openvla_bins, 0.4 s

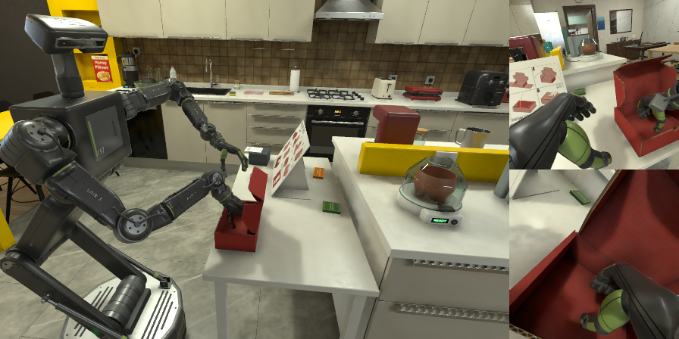R -48 217 1024, -3 91 42, 99 8 -10, 45, tips 15 16 125, 21 76 126, 4 76 126, -12 77 121, -27 80 109. L -90 1 1158, 13 98 -15, -97 16 20, 72, tips 15 -3 125, 21 -91 126, 4 -91 125, -13 -91 122, -28 -93 108. Base. Camera 1394, 2 -90 -43

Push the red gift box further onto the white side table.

131 116 120 128 126 127 126 128 128 128 129 129 128 128 129 128 128 128 128 128 128 128 121 126 132 153 131 115 193 128 128 128 128 128 128 128 128 128 128 128 128 128 128 128 128 128 128
